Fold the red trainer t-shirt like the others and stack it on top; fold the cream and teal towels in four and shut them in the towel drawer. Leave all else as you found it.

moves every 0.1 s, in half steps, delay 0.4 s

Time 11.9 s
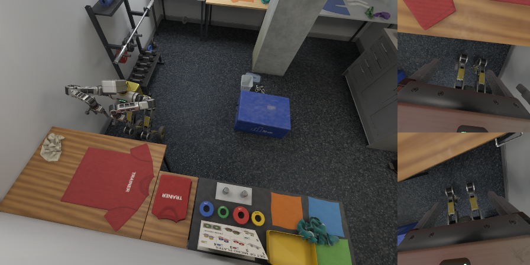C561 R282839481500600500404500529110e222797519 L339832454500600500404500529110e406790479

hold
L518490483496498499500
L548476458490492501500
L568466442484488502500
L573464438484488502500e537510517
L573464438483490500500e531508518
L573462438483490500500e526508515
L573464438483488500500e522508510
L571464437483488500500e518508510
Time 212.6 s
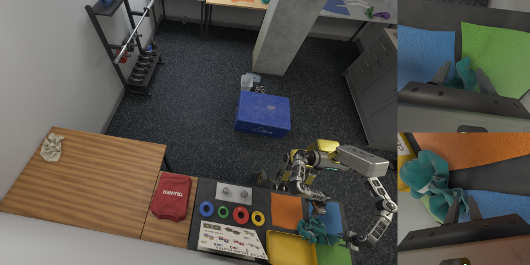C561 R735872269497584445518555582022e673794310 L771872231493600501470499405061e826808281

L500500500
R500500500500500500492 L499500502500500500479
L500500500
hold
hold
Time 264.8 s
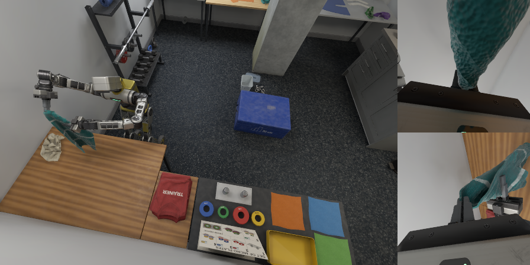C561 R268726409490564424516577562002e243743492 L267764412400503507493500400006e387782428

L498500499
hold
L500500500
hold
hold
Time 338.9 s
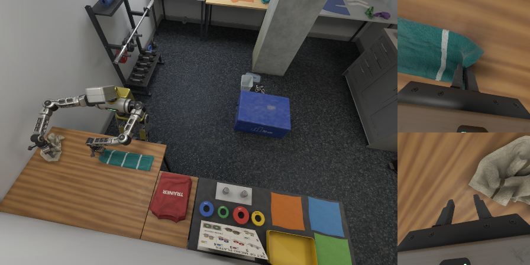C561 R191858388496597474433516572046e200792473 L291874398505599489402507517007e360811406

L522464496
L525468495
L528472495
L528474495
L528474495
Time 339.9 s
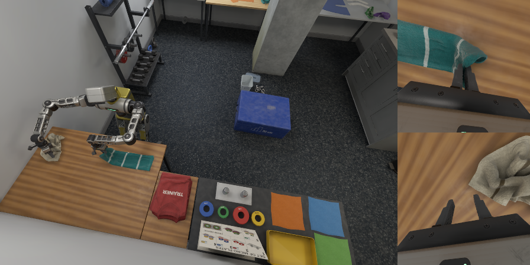C561 R191858388496597474433516572046e200792473 L304857395505599489402507517007e372803403

L506496499
hold
L500500500
hold
hold
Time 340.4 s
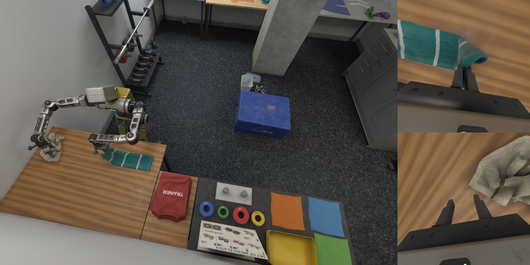C561 R191858388496597474433516572046e200792473 L309852394506599489402507517007e378799402

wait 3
L503498499
L522488496501500506500
L542476492501502510500
L552472491501502513500
L551472493501500513500
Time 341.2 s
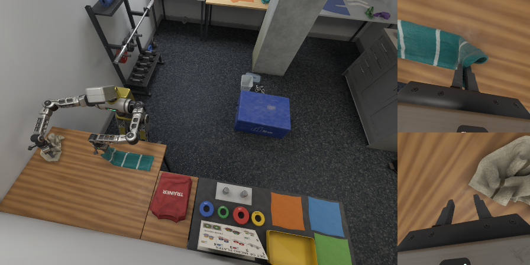C561 R191858388496597474433516572046e200791473 L310852394506599489402508517007e379799402

L552474491502500511500
L554478491502500511500
L556484492502500511500
L557488490503500509500
L558492489503500509500
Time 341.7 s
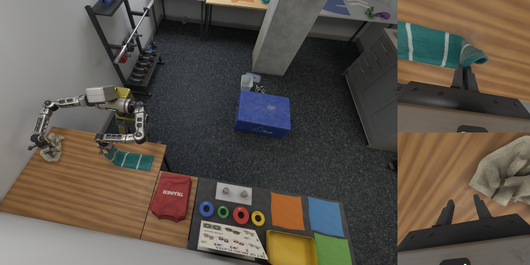C561 R191858388496597474433517572046e200792473 L321845392496599490402498517007e393798403

L560496490502500511500
L559500491502500511500
L557502490502500508500
L552506491502500508500
L549510492502500511500
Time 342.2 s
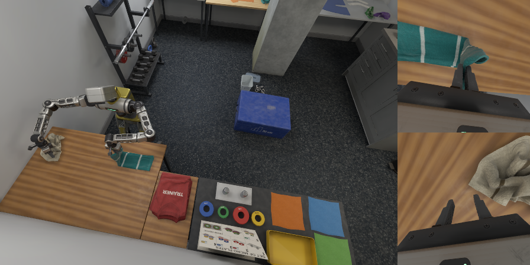C561 R191858388496597474433517572046e200792473 L337842389486599492402487517007e412800409

L549514492502500511500
L546516492502500508500
L543516493502500508500
L543518493503500509500
L546520492502500511500
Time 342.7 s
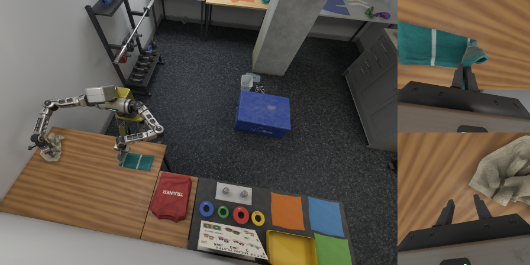C561 R191858388496597474433517572046e200792473 L351843387476597493404477517007e427803419

L546522492501500510500
L543524493501500510500
L541528494503500509500
L539532492503500509500
L539534492501498510500
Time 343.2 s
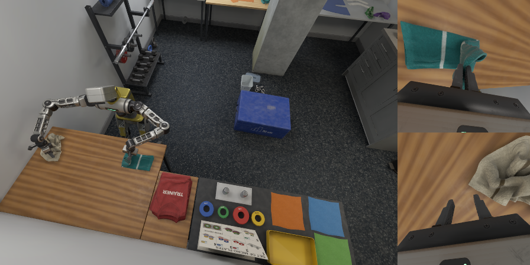C561 R191858388496597474433517572046e200792473 L364848385467594495407468517007e438806430

L539534495501498510500
L539534495502500508500
L538534494502500508500
L538536494502500511500
L538536494502500511500
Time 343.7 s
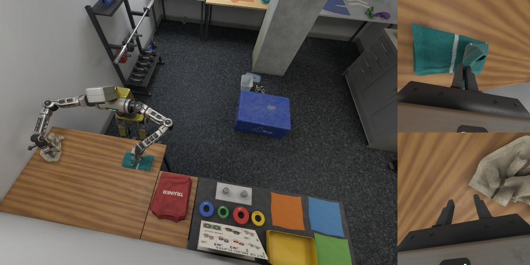C561 R191858388496597474433517572046e200792473 L376858383458591496410459516007e445807441

L535538495501500510495
L532538495501500510500
L529536496503500509500
L515526496503502507500e496532502
L503516495499504504500e494550506
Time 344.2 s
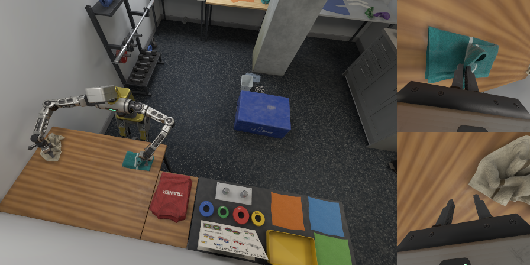C561 R191858388496597474433516572046e200792473 L386867381449586498415450515005e447809445

L510514499501500503500e494556513
L508508498499502504500e489562512
L501506496499504504500e477580509
L506510494499500504500e469588510
L521514502502494504500e471578519
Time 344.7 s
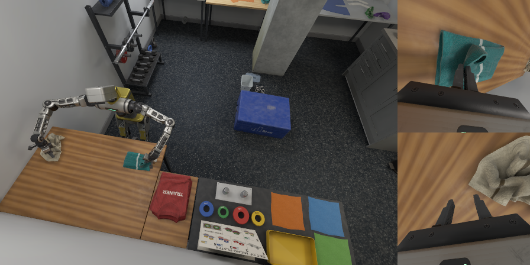C561 R191858388496597474433517572046e200791473 L390874380444583500418445516004e446818447

L518510505e483544515
hold
L499498497
hold
hold
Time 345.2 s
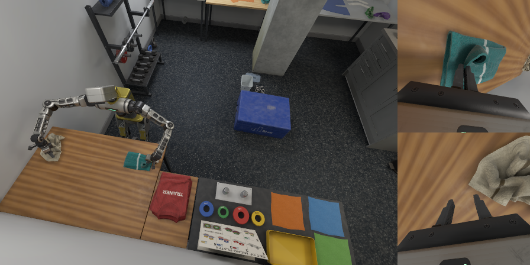C561 R191858388496597474433516572046e200791473 L394877380442581500420442514004e440837451

hold
L498498499
hold
L498500499
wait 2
Le490518501
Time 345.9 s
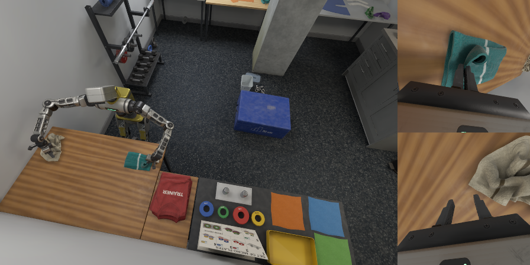C561 R191858388496597474433516572046e200791473 L393877380442581500419443514004e440837451

L501502498e481532499
Le484524499
hold
hold
hold
hold
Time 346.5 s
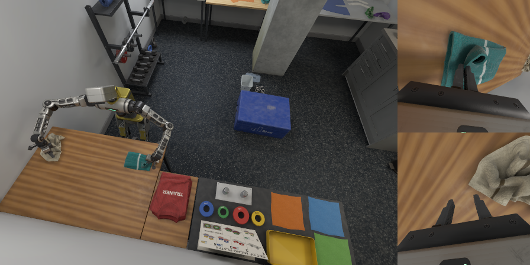C561 R191858388496597474433516572046e200791473 L393877380442581500419442514004e437841450

hold
L502500501
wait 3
L504502498508488498500
L507504493514478497518
L507500493511484498500
L506496494
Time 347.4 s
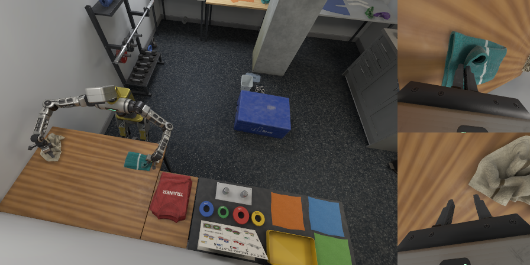C561 R191858388496597474433516572046e200791473 L394877380442581500419443514004e437841451

L507494497
L507496500500498500500e499504502
L516496498502494497500
L525498495506490492500
L533496493507486490500
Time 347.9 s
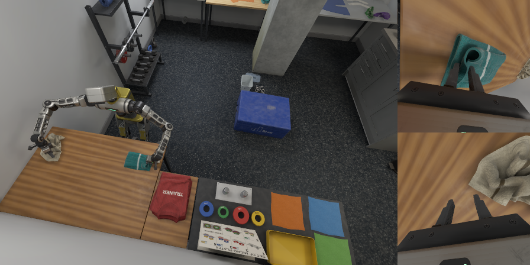C561 R191858388496597474433516572046e200791473 L395877378443582500418443502022e437840449

L532496495506486492500
L528488497503492495500
L524482500
L523478498
L522478500
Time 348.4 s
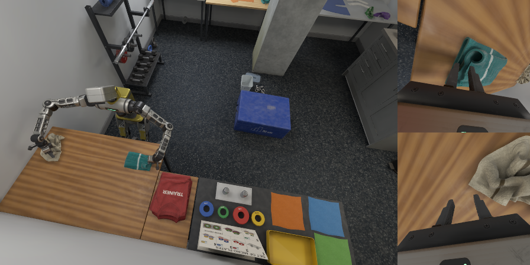C561 R191858388496597474433516572046e200792473 L401876377448585498415448493022e439838449

L513474502
L504470505
L501468506
L501470506
L501470506
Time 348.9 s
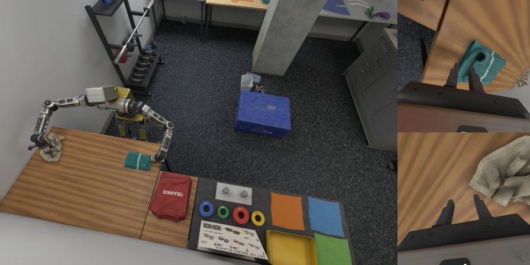C561 R191858388496597474433516572046e200792473 L407871377449586498414449490022e440835449

L501468506
L501468506
L499470504
L499482504
hold
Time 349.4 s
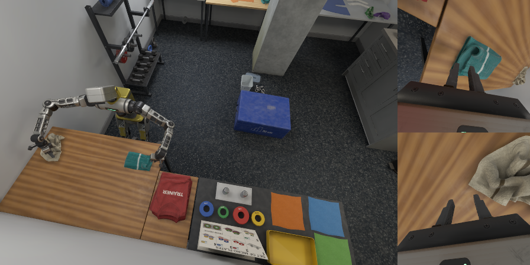C561 R191858388496597474433516572046e200792473 L408862379449586498414449490022e443831450

hold
hold
hold
R493514500505490503500
R488526499509480508500
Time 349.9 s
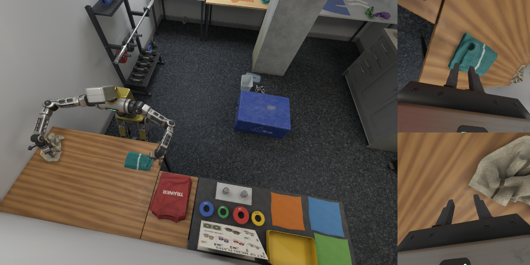C561 R191858388496597474433516572046e200792473 L408857380449586498414449490022e443829450

R486532500510474509500
R484530502510474509500
R484530502510474509500
R487530501512474511500
R487530501510476509500
R486532500509478508500
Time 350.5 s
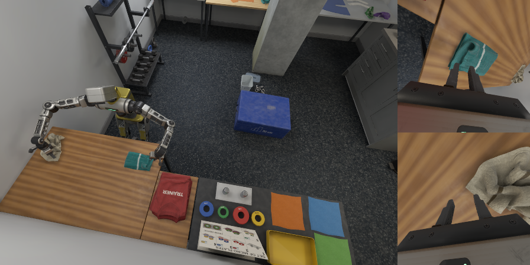C561 R188864388494598481420507560046e201793468 L408857380449586498414449490022e443829450

R490538501507486504500
R494544501503494502500
R496548499
R497544501
R498526499
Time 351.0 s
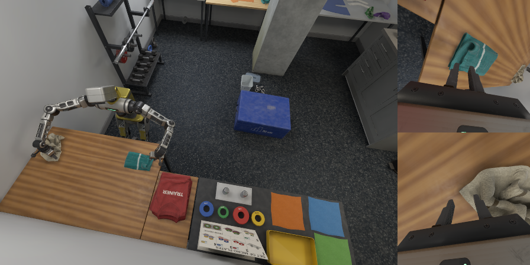C561 R185872388490599487410496543046e203796464 L408857380449586498414449490022e443830450

R500508500
R500500500
hold
hold
R499502502
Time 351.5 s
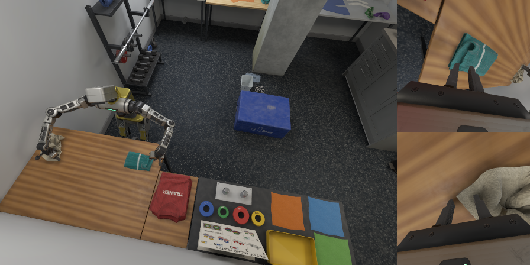C561 R184882388490599488409495542046e205800460 L408857380449586498414449490022e443829450

R500504500
R500506500
R498506499
R498506499
R501506498
R501504498
R498504499
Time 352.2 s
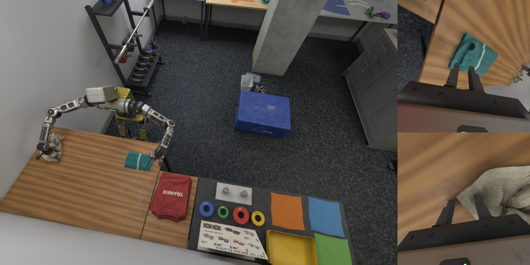C561 R184882389489599488409495542046e205801460 L408857380449586498414449490022e443830450

R498506499
R500506500500500500496
R497506501
R496508502500500500495
R496506502
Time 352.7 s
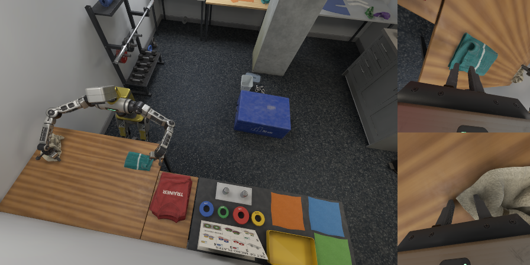C561 R184884388489599488409495542046e205802459 L408857380449586498414449490022e443829450

R496506502500500500495
R493506503
R493508503500500500496
R492506504
R494506506501500498495
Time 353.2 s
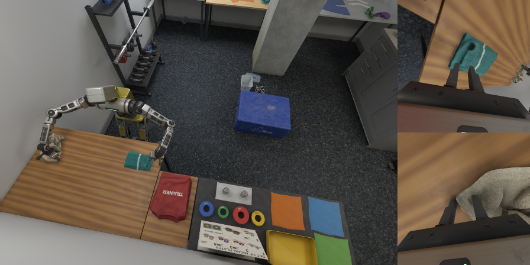C561 R184884388489599488409495542037e205802459 L408857380449586498414449490022e443829450

R494508506
R495508504500500500496
R494508506
R494508506500500500495
R492508504
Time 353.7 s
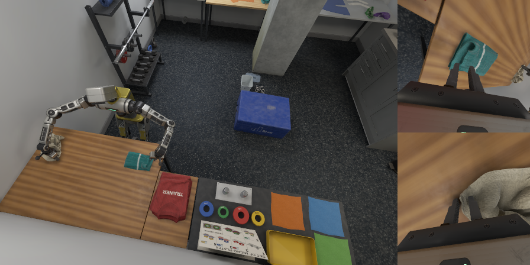C561 R182884389489599488409495542022e205802460 L408857380449586498414449490022e443830450

R494508506501500498496
R494508506
R494508506502500501497
R494508506
R492510504
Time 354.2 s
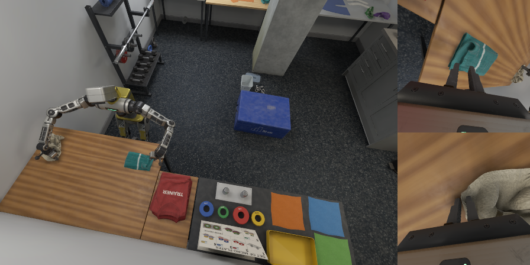C561 R181884389489599487409495542013e205802460 L408857380449586498414449490022e443830450

R491508506501502498500
hold
R494510506
hold
R497508505
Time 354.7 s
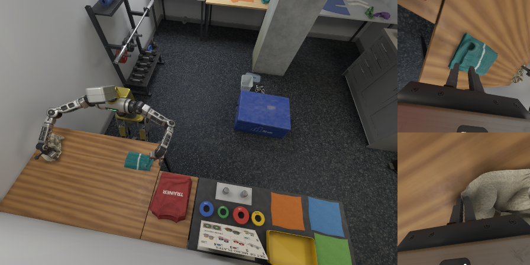C561 R180884390489599488409495542006e205803460 L408857380449586498414449490022e443830450

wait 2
R499502502
R498504503
R498502503
R498496503
R498486503
R500478500
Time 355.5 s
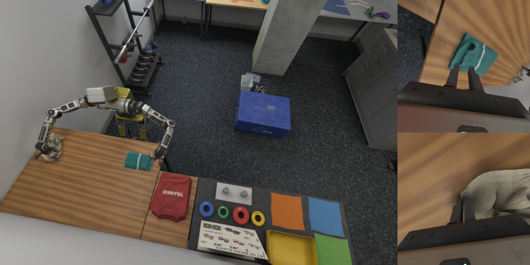C561 R180884390490599488409496542005e205802461 L408857380449586498414449490022e443830450

R501472498
R500470500
R503466502498504496500
R506460502494508491500
R508456503493508488500
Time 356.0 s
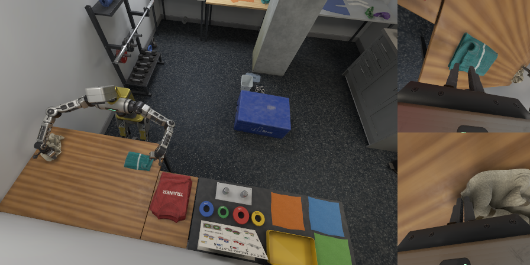C561 R179879390490599488409496542005e204801462 L408857380449586498414449490022e443830450

R508456503495508489500
R511458502494508491495
R509458504492510490500
R509456504493510488500
R508456503493508488500
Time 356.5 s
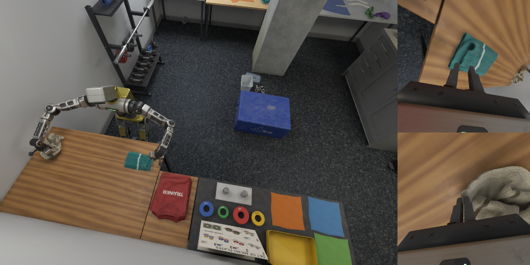C561 R181869391496599484412504547005e202797467 L408857380449586498414449490022e443829450

R509456501495508489500
R508460503495508489500
R506476502497506493500
R502492501
hold
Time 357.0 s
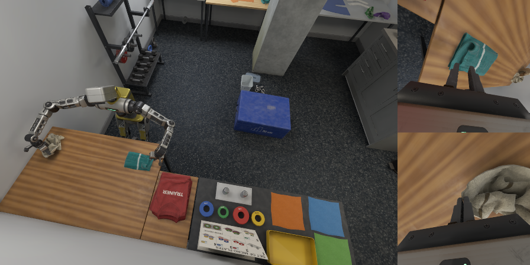C561 R183858392503598479417514553003e200795472 L408857380449586498414449490022e443829450

hold
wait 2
R504476501498504496500 L493494500506498502504
R509450501496510492500 L486490500511494505508
R511438502497512491500e500480514 L481488499511492505500
R512438503497512491500e501478510 L481490499511494505504e496494485
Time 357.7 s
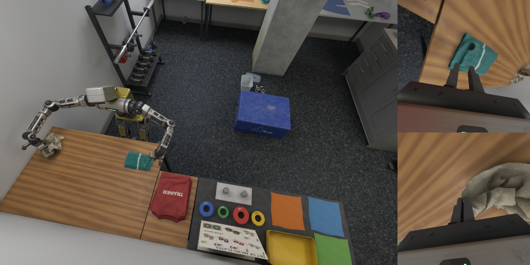C561 R184853392506597477419518556003e199794474 L408857380449586498414449490022e443830450

R512440503497512491500 L482490498513494506500e499488487
R511440502497512491500 L484490499513492506504e498492489
R511440502497512491500 L483488500511492505500
R511440502497512491500 L483488500511494505504
R511440502498510492500 L483490500513494506500
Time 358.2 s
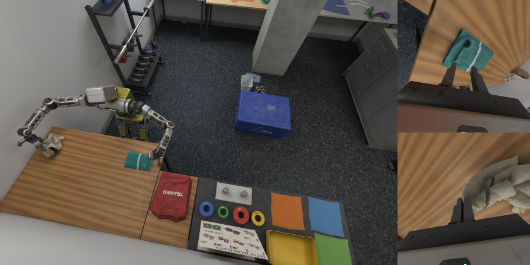C561 R187840393510596473426525562003e199790477 L404855380446584504417447481034e442829447

R511440502498510492500 L481490499513494506504e496494488
R512440503497512491500 L481490499511492505500e499490490
R512440503497512491500 L484488499511492505504e498492492
R512440503497512491500 L483488500511494505500e497494491
R516442501497512491500 L483490500513494506500e497494491
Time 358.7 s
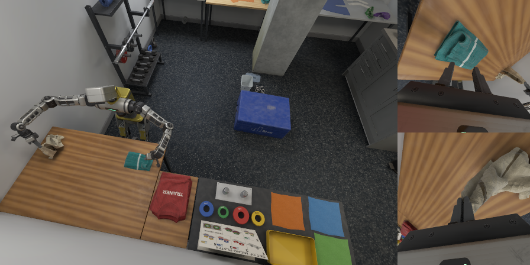C561 R189823393515594470435532569003e199787478 L399852380441580510422446470046e440829443

R519442501498512489500 L481490499513492506500e498494492
R522442503500512486500 L482492498511492505500e498494492
R524444504500512483500 L484492499511494505500
R525444502500512483500 L483490500513494506500
R526446501501512484500 L483492500513492506500
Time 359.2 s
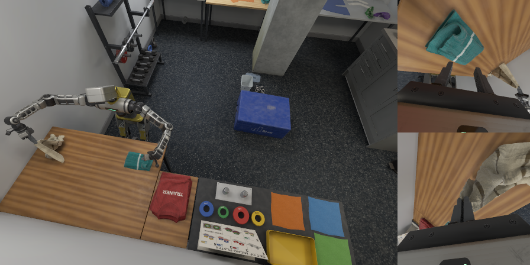C561 R193807394519592465446540574003e200782479 L394849380436576514427446458050e440827441

R528446502501512484500 L482492498511492505500
R528444502498514484500 L482492498511494505500
R527444503498514484500 L483490500511494505500
R527444503500512483500 L483490500511494505500
R528444502500512483500 L481492499513494506500
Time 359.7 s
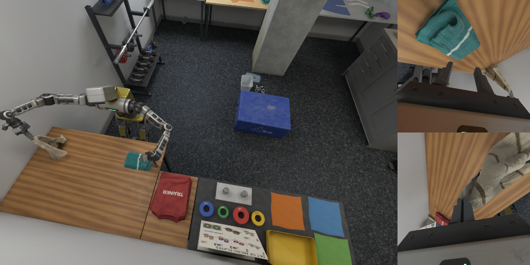C561 R201791395530588462463547580003e203777476 L389847379431570518433448446050e438827438

R528446502500512483500e511474498 L481494499513492506500
R529446500501512484500 L481492499511492505500
R531446501500514486500 L484490499511494505500
R533448501498514484500 L482492498513494506500
R538450501500512483500 L479494498513492506500
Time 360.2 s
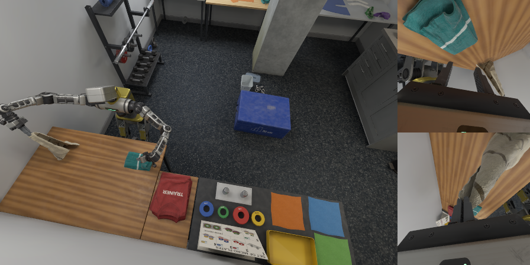C561 R207777395537583458478552583003e205773475 L385844379427565522439451438050e436828436

R540452501502510482500 L479494498513492506500
R546456500504510483500 L481494499513492506500
R549458499504510483500 L481492499514492507500
R549456499502510482500 L479494498516492506500
R549456499502510482500 L479494498514492504500
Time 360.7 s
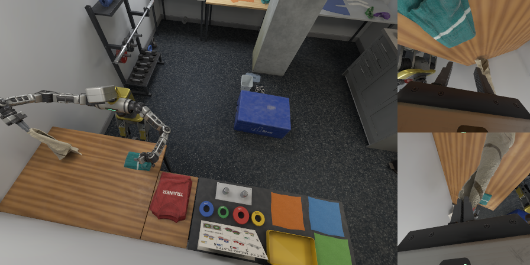C561 R218761396545577454497553585003e208766474 L379842379422558524446457427050e434830434

R550458500504510483500 L479494498513492506500
R550458500504510483500 L479494498514492507500
R552458499502510482500 L479494498514492507500
R550460497502510482500 L479494498513492506500
R552462499504510483500e513480502 L479494498513492506500
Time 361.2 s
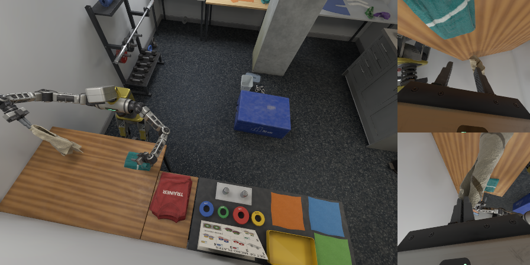C561 R230751396551571452512550586003e211763473 L374840378417551525454464419050e433831433

R554464498503510485500 L478494497514492507500
R557468497503508485500 L478496497516490506500
R558474496504506483500 L478496497517490507500
R559476494506508484500 L478496497516490508500
R562480494504508486500 L476496496516490508500
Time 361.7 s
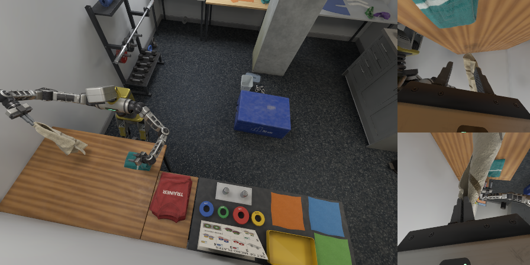C561 R245739395557564449528543586003e215757472 L368839378412541524463473411050e431833433

R564480495504508486500 L475496498516490508500
R564480495504506486500 L475496498517490507500
R564480495504506486500e517484497 L476496496517490507500
R564482495506508484500e517484500 L476498496516492508500
R564482495504508483500e517486497 L478498497516492508500
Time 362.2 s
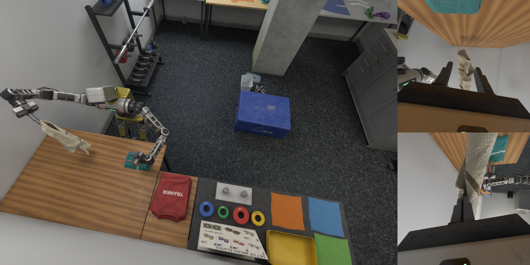C561 R260734394561559447538536585003e218755471 L362838377408532522472484405050e430835433

R558484493504508486500e516488494 L478496497514490507500
R537488496503504492500e512490496 L487496498509494504500
L496500499
hold
hold
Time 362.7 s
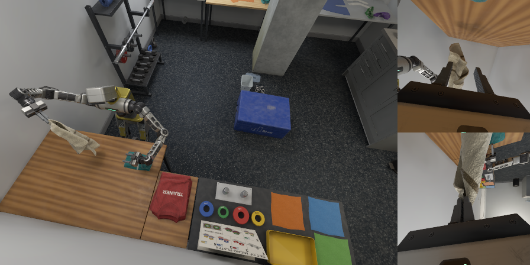C561 R279728392566552446549525583003e223750469 L355837376404522517482499402050e428839434

hold
hold
hold
hold
hold
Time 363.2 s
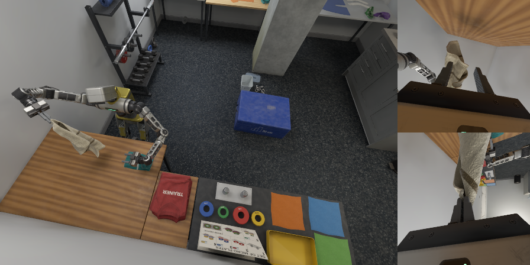C561 R281727392566552446549525583003e224749469 L354837376404521517483500402050e428839434

hold
hold
hold
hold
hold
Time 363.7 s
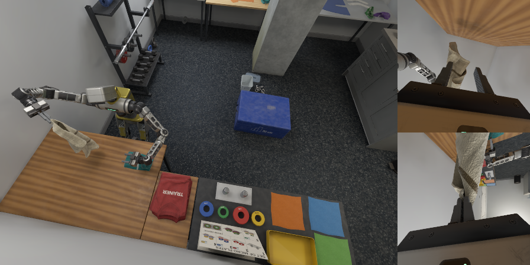C561 R281728392566552446549525583003e224750469 L354837376404521517483500402050e428839434

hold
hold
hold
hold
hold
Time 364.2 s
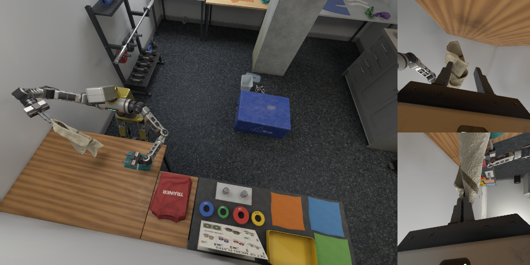C561 R281728392566552446549525583003e224750469 L354837376404521517483500402050e428839434

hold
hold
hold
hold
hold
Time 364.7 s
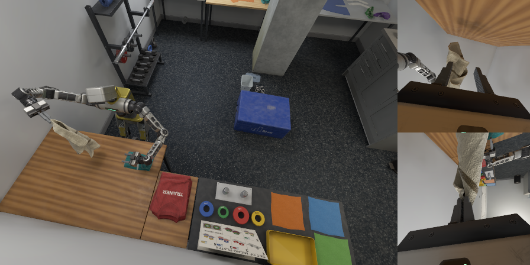C561 R281728392566552446549525583003e224750469 L354837376404521517483500402050e428839434

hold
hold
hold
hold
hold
